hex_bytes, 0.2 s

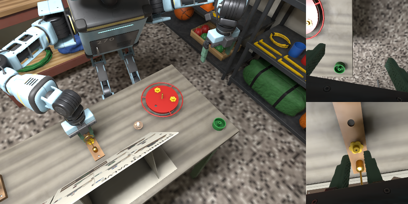R -254 776 350, 11 99 -13, 79 0 61, 26. L 269 592 638, 0 100 0, 92 0 39, 110. Base. Camera 833, 1 83 56, 100 -1 0

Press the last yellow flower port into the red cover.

80D7FB8387EA7ED801C47800800800800800800000800800800
